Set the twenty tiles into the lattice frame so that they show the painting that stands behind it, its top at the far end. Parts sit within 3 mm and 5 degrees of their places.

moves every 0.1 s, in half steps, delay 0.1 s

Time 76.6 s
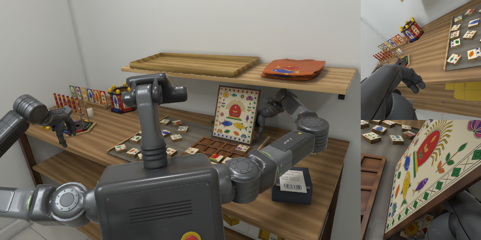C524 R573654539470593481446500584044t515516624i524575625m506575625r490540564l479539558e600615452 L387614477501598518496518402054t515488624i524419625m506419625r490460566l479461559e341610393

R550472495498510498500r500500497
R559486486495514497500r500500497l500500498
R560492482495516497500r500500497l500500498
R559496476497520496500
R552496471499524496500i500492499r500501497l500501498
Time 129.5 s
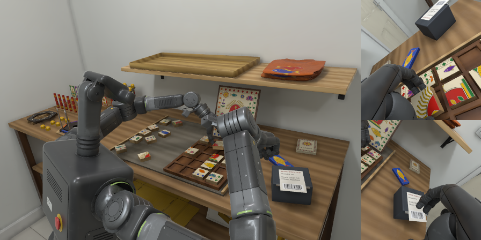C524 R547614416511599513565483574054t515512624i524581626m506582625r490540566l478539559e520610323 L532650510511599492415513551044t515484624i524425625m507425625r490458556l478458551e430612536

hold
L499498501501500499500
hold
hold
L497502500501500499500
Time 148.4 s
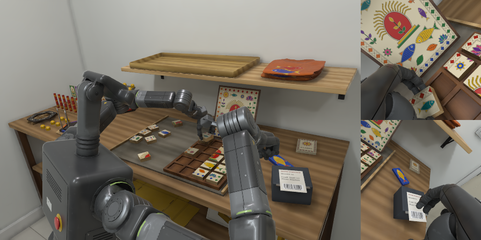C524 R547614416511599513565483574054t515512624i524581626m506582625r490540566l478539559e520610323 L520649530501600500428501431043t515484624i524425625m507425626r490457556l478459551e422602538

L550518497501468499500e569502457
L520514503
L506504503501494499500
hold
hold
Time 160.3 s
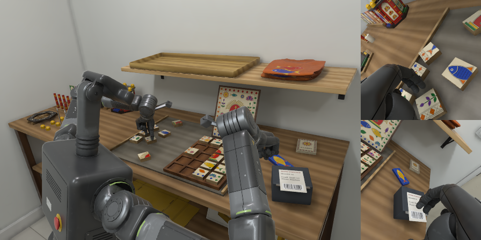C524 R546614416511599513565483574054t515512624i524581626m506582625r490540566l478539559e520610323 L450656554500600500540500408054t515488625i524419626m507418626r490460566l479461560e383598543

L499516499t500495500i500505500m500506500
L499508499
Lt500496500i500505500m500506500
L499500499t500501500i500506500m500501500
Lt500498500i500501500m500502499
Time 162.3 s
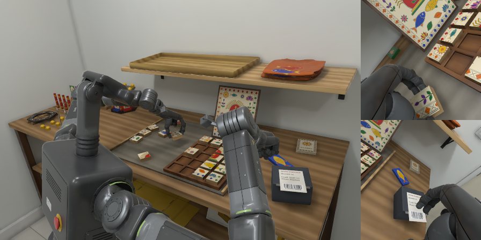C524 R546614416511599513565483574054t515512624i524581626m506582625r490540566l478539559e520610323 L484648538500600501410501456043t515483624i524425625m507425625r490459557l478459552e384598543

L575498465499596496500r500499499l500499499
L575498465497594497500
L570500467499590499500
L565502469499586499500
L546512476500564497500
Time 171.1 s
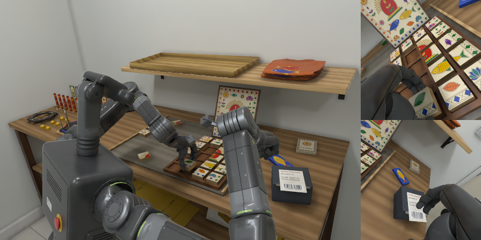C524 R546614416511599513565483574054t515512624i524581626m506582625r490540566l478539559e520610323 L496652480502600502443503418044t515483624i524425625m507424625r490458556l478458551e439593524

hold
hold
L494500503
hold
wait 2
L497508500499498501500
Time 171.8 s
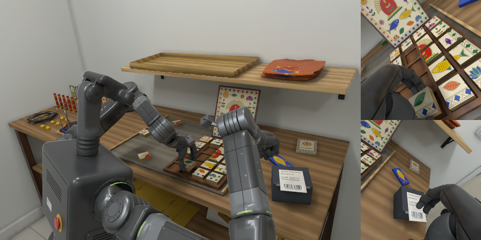C524 R547614416511599513565483574054t515512624i524581626m506582625r490540566l478539559e520610323 L496652480502600502442503418044t515483624i524425625m507424625r490458556l478458551e439593525

L496516501
L496520501500498500500
L497516500t500491499i499505500m500504499
L497510500t500497500i500502500m500501500
L497504500t500501500i500499500m500499500
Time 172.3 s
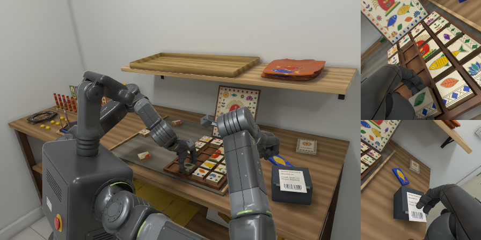C524 R547614416511599513565483574054t515512624i524581626m506582625r490540566l478539559e520610323 L495656480501600502443502418044t515483624i524424625m507424625r490458556l478458551e440595525

Lt500501500m500499500
L499500501t500502500i500498500m500498500
L499500501t500502500i500498500m500498500
L497496500t500503500i500497500m500497500
L497480500i500497500m500497500r500501502l500501502
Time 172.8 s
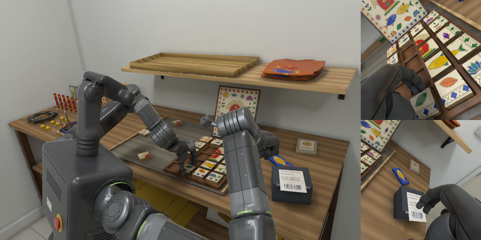C524 R547614416511599513565483574054t515512624i524581626m506582625r490540566l478539559e520610323 L495657480501600502443502418049t515486624i524422625m507421625r490458556l478458551e440596525

L493464504500496500500r500501504e490472495
L470456520500482500500l501502505e472446499
L439460541500466500500r500501506l501503504e450432503
L415474558499454501500l501502505e433430508
L400490569499444501500r500501505l500501504e425440513
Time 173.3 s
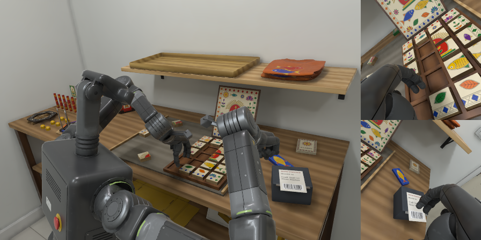C524 R546614415511599513565483574054t515512624i524581626m506582625r490540566l478539559e520609323 L488649485501600502457502410054t515488624i524419625m507419625r490459562l479461556e434587525

L396494573499440501500i500499500r500500502e419440508
L393498573499438501500r500500502e418460515
L393498573499438501500e413472519
L393500573499438501500e410480519
L400504569499442501500e415494520
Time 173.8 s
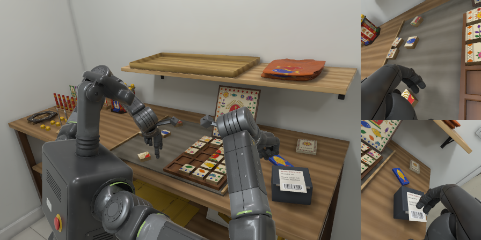C524 R546614416511599513565483574054t515512624i524581626m506582625r490540566l478539559e520610323 L462648503500600500507500400054t515488624i524419625m507419625r490460566l478461559e413575529

L410510562499450501500e423512523
L438522542499466501500
L467528523501480501500
L487520507501492501500
hold
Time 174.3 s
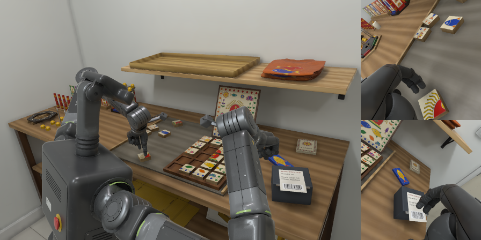C524 R546614416511599513565483574054t515512624i524581626m506582625r490540566l478539559e520610323 L447653514500600500538500408054t515488624i524419625m507419625r490460566l478461559e398577534

hold
L497498500
hold
L500502503
L505510506
L507516504
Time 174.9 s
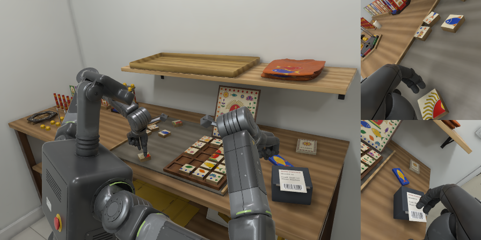C524 R546614416511599513565483574054t515512624i524581626m506582625r490540566l478539559e520610323 L447654515500600500538500408054t515488624i524419625m507419625r490460566l478461559e398577534

L506518503
L500518500
L497518500
L497514500t500495500i500505500m500505500
L497508500
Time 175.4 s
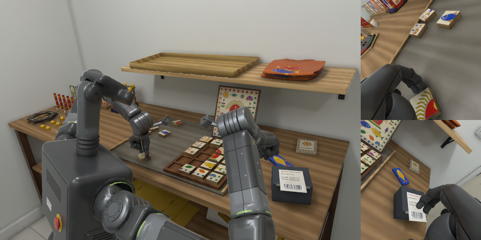C524 R546614416511599513565483574054t515512624i524581626m506582625r490540566l478539559e520610323 L448659515500600500538500408054t515488624i524419625m507419625r490460566l478461559e401580535

L497504500t500495500i500505500m500505500
Lt500496500i500505500m500505500
Lt500501500i499500500m499500500
Lt500496500i499502500m500502500
L497488500t500491499i499503500m500504499r500500497l501499498
L497472500t501488498i500505499m500505498
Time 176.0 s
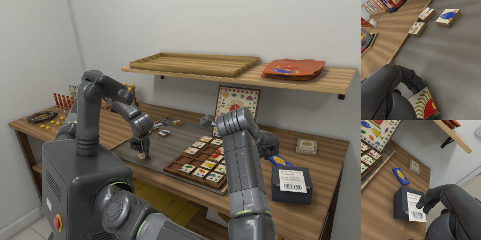C524 R546614416511599513565483574054t515512624i524581626m506582625r490540566l478539559e520610323 L448660515500600500538500408046t515484625i523424625m506424626r490460566l478461559e402580535

L513454502501506499500i500505499r500500497l501499497
L538444500503516500500t500488498i500507499m500507498r500500497
L572450501504528502500r500500497l500500498e533474477
L602470500506540503500r500500497l500500498e559484478
L622490501507548502500r500500497l500500498e571496479
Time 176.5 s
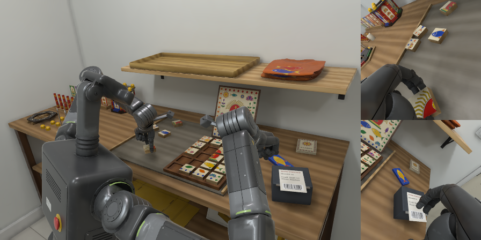C524 R546614416511599513565483574054t515512624i524581626m506582625r490540566l478539559e520610323 L458649515499600502526502403043t515483624i524424625m507424625r490460561l479460555e403576532

L627498501507552499500e571504479
L627500501509552497500t501488498r500499497l500499498e566508482
L626498502507552496500e560512482
L627498501507552496500e556514483
L626500502507552496500r499499499l500499498e553520486
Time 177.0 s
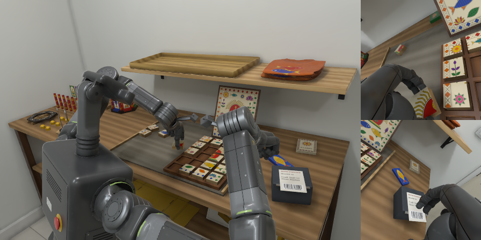C524 R547614416511599513565483574054t515512624i524581626m506582625r490540566l478539559e520610323 L490648516501600508482508402043t515483624i524425625m507425625r490459557l478459552e420576527

L623500502507550496500e550526489
L612502502506546495500e546524487
L593508503504540496500m499506499r500498499
L564510500503528494500
L534512501502516496500
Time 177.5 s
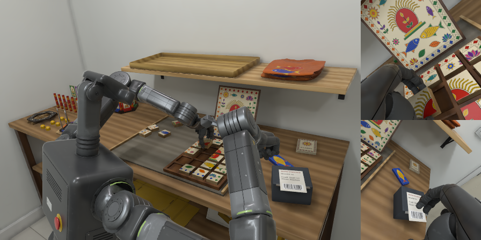C524 R547614416511599513565483574054t515512624i524581626m506582625r490540566l478539559e520610323 L518649516506599512447513416043t515483624i524425625m507424625r490457556l478458551e432581523

L513508502
L501502501
hold
hold
L497504500503498500500
L500508500506498503500
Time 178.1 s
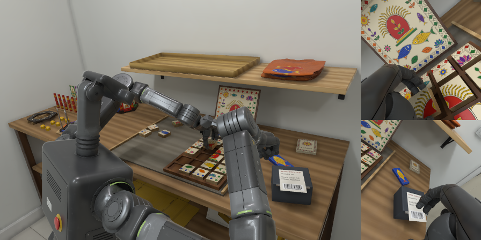C524 R546614416511599513565483574054t515512624i524581626m506582625r490540566l478539559e520610323 L522651516508599512443514419043t515483624i524425625m506424625r490457556l478458551e434584523

L500514500
L499514499
L497514500
L497510500
L497506500
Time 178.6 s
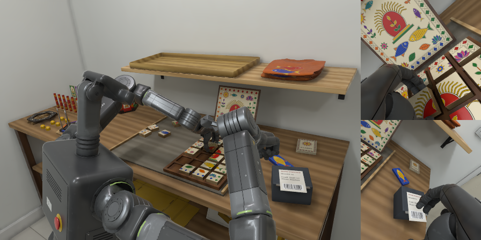C524 R547614416511599513565483574054t515512624i524581626m506582625r490540566l478539559e520610323 L522655516506599514444515419043t515483624i524425625m506424625r490457556l478458551e436585523

L499504499t501491499i499505499m500505499
L497502500t500497500i500502500m500502500
L497502500t500501500i500499500m500499500
Lt500501500m500499500
Lt500502500i500498500m500498500
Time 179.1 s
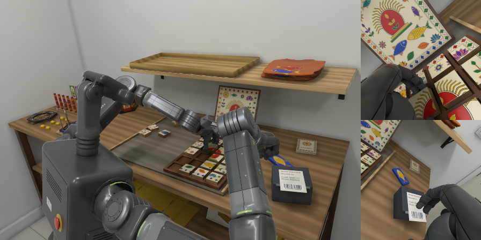C524 R547614416511599513565483574054t515512624i524581626m506582625r490540566l478539559e520610323 L522656516507599514443515419046t515484624i524423625m506423625r490457556l478458551e436586523

Lt500502500i500498500m500498500
Lt500504500i500496500m500496500
Lt500505500i500497500m500497500
L499494501
L499480501t500501500
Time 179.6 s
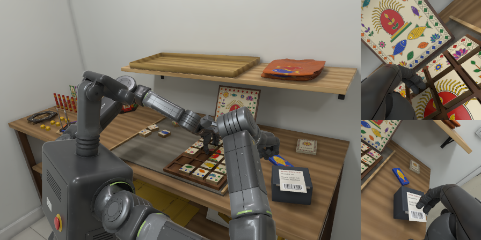C524 R547614416511599513565483574054t515512624i524581626m506582625r490540566l478539559e520610323 L522656516506599514443515419054t514489624i524419625m506419625r490457556l478458551e437586523

L494464505t500499500r500501502l500501501
L481460535499508501500r500502506l501502505e460482519
L463466571496516501500r500502504l500501504e429490542
L448480602494522503500r500503504l500501503e406504558
L443492614494524503500r500502504l501502503e398518561
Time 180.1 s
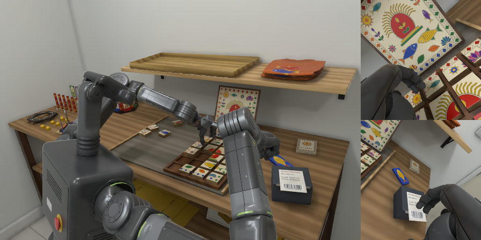C524 R547614415511599513565483574054t515512624i524581626m506582625r490540566l478539559e520610323 L518649525506599512438513423054t515488624i524419625m506419625r490459560l478460555e429584527

L441500619494526503500l501502503e399532557
L441502619494528503500e404534547
L441502619496528504500r500500502l500500502e410538538
L440500620497528503500e423536529
L440502617496526504500r500499501
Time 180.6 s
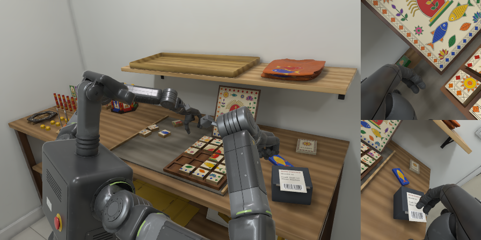C524 R546614416511599513565483574054t515512624i524581626m506582625r490540566l478539559e520610323 L503650555505600506421508439054t515488624i524419625m506419625r490461565l479462558e404590540

L441500619496526504500r500499501l500499501
L441502616497528506500
L443502614498528504500
L444502610498526504500
L450506599498524504500e518528505
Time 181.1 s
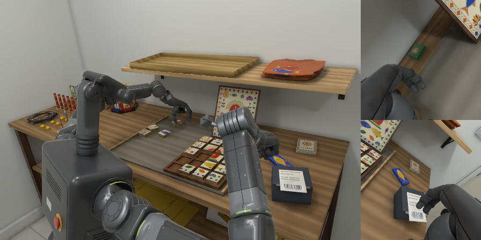C524 R546614416511599513565483574054t515512624i524581626m506582625r490540566l478539559e520610323 L489651584502600501409503458054t515488624i524419625m506419625r490460566l478461560e393601544

L465512571500518503500
L479514545500512503500
L488510519
hold
hold
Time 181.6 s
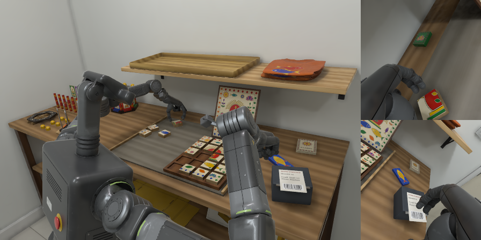C524 R546614416511599513565483574054t515512624i524581626m506582625r490540566l478539559e520610323 L482654598500600499405500469054t515488624i524419625m506419625r490460566l478461560e397607545

hold
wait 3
L502496496
hold
hold
hold
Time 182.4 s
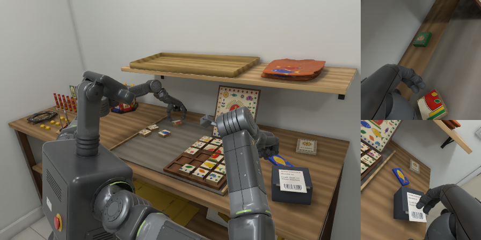C524 R546614416511599513565483574054t515512624i524581626m506582625r490540566l478539559e520610323 L483654597500600500405500468054t515488624i524419625m506419625r490460566l478461560e397607545

L499510499
L497520497501502499500
L497526497
L499520499t500497500i500503500m500503500
L499514499t500495500i500505500m500505500
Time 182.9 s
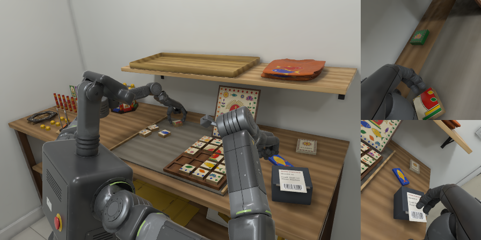C524 R546614416511599513565483574054t515512624i524581626m506582625r490540566l478539559e520610323 L483658597501600500405501469054t515488624i524419625m506419625r490460566l478461560e396608545

L497508500t500495500i500505500m500505500
Lt500495500i500505500m500505500
Lt500501500i500501500m500505500
Lt501497500i499502500m500502500
L499496499t501492499i499504499m500503499r500500498l501500498
L499480499t501487498i499505499m500504498r500500497
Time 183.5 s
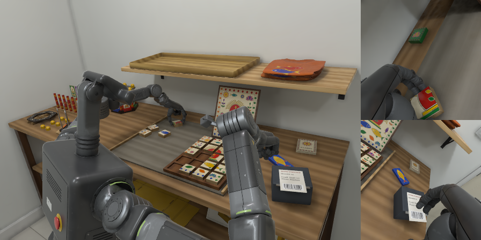C524 R546614416511599513565483574054t515512624i524581626m506582625r490540566l478539559e520610323 L483659597501600500405501469046t515485624i524424626m506425626r490460566l478461560e396610546

L500460492500498500500l501500497
L511450459501492499500t500487498i500506499m500506498r500500497
L524456420501484499500t500488499r500500497l501500497e468458492
L533470386502478496500i500507499r500500497e471450492
L538484374502476496500r500500497l500500498
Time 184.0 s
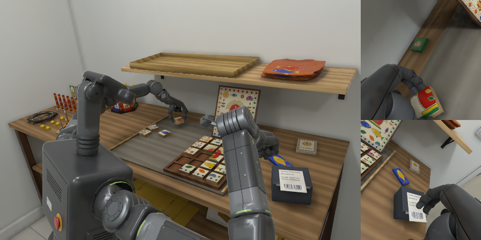C524 R546614416511599513565483574054t515512624i524581626m506582625r490540566l478539559e520610323 L486651587501600501407502462044t515483624i524425625m507425625r490460561l479461555e393604545

L541494365502474493500r500500497l500500498
L541496365502474493500
L541496363502474493500t501488498m499506499r500499498l500499498e537456484
L539496364502472496500
L541494365502472496500
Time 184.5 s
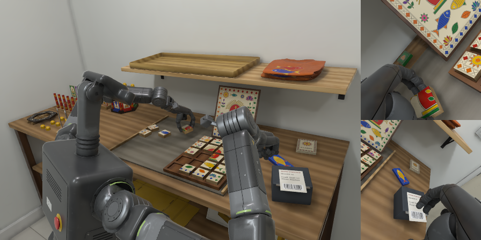C524 R546614416511599513565483574054t515512624i524581626m506582625r490540566l478539559e520610323 L496650554506600505418507443043t514483624i524425625m506425625r491460558l479460552e393593542

L541494365502472496500r499499499l500499499e589460469
L542496367503474494500e597460460
L539496367503474494500e606462449
L538496371504474496500r500499499l500499499e611468440
L533498384503476497500e604474435
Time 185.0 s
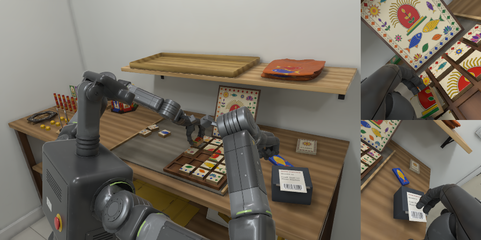C524 R547614416511599513565483574054t515512624i524581626m506582625r490540566l478539559e520610323 L507649521508599509434512426043t514483624i524425625m506425625r490458557l478459551e414583533

L525506410501482499500
L516512444500488497500
L506510475
hold
hold
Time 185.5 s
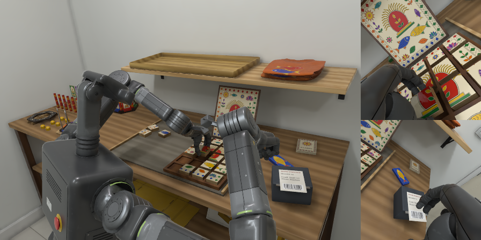C524 R547614416511599513565483574054t515512624i524581626m506582625r490540566l478539559e520610323 L512651504508599512443515419043t514483624i524425625m506425625r490458556l478458551e432580522

hold
hold
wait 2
L496498504
hold
hold
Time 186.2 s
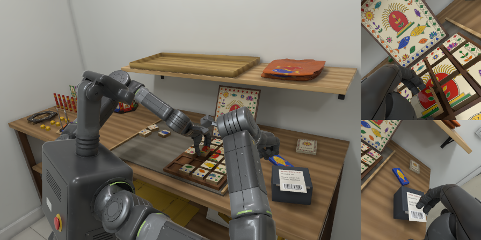C524 R547614416511599513565483574054t515512624i524581626m506582625r490540566l478539559e520610323 L512651505509599512443514419043t514483624i524425625m506425625r490458556l478458551e432580522

hold
L497508500
L497518500
L499520501
L500514500
L499510499
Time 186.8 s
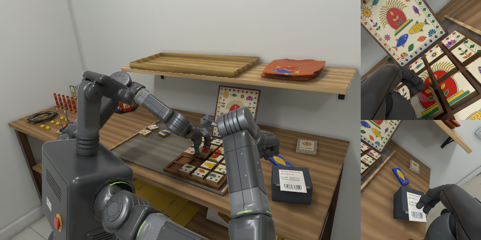C524 R547614416511599513565483574054t515512624i524581626m506582625r490540566l478539559e520610323 L512654505508599512443514419043t514483624i524425625m506425625r490458556l478458551e433582523

L497506500t501491499i499504500m500504499r500499500
L497504500t500497500i500501500m500501500
Lt500501500i500499500m500499500r500501500
L497500500t500501500m500499500r500501500
Lt500502500i500498500m500498500
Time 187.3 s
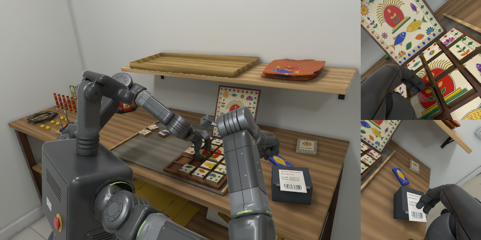C524 R546614416511599513565483574054t515512624i524581626m506582625r490540566l478539559e520610323 L512656505509599512443515419045t514484625i524424625m506424625r490457556l478458551e434583523

Lt500502500i500498500m500498500
Lt500504500i500496500m500496500
Lt500505500
L497494500
L497478500t500502500
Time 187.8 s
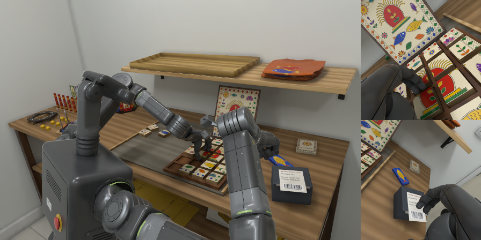C524 R547614416511599513565483574054t515512624i524581626m506582625r490540566l478539559e520610323 L512656505508599512443514419053t514488624i524420625m506420626r490458556l478458551e434583523

L493462507500496500500t500499500r500501502l500501501
L473458536499478501500r500501506l501502505e476476501
L450466569497458503500t501498500r500501505l500502504e466482510
L432480594494442503500l501501506e458490520
L423490605493436501500r500500502e457502527
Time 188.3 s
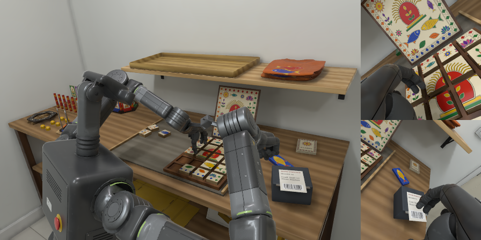C524 R547614415511599513565483574054t515512624i524581626m506582625r490540566l478539559e520610323 L507649511506599512454513412055t514489624i524419625m506419626r490459561l478460554e429579524

L419496609493434501500r500500502l501500504e457506527
L420498608493434501500r500500502l500500502e455510528
L422498607494434500500r500500502e458512526
L422498607494434500500r500500502e460514524
L419498609494432500500r500500502e461516523
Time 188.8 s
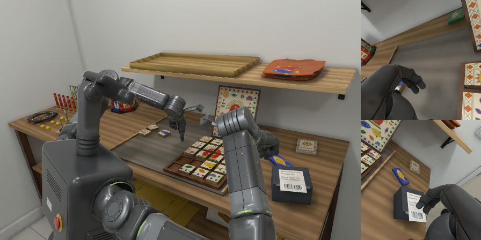C524 R546614416511599513565483574054t515512624i524581626m506582625r490540566l478539559e520610323 L488648538500600507509507401054t515488624i524419625m506419626r490459564l479461559e417581531

L420498608494434500500
L423502602494438497500
L431508593494444497500
L451520565497460497500
L472528535500478500500e500512506
